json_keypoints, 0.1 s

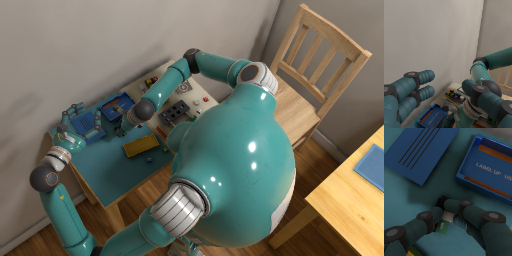R 437 -15 33, 48 5 -88, 17 -98 4, 6, tips 0 -15 146, 12 3 145, -12 13 147. L 413 123 338, 20 -98 -7, -98 -20 -2, 35, tips 0 27 145, 12 -25 147, -12 -25 147. Base. Camera -101 486 1249, 22 -46 -86, -85 -52 7
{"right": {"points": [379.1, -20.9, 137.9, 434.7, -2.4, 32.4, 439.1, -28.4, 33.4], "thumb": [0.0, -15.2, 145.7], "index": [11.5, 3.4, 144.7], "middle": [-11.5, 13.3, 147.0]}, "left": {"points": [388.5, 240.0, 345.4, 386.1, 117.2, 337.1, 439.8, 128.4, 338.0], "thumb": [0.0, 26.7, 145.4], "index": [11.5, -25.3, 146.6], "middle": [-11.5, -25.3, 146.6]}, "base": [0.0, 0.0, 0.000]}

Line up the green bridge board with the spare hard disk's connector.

{"right": {"points": [380.2, -30.7, 177.4, 434.8, -13.5, 71.5, 438.9, -33.0, 72.2], "thumb": [0.0, -8.4, 143.4], "index": [11.5, 4.4, 145.2], "middle": [-11.5, 6.8, 144.8]}, "left": {"points": [388.4, 240.0, 345.4, 385.7, 117.1, 337.1, 440.1, 128.4, 338.1], "thumb": [0.0, 27.0, 145.4], "index": [11.5, -25.0, 146.8], "middle": [-11.5, -25.0, 146.8]}, "base": [0.0, 0.2, 0.000]}
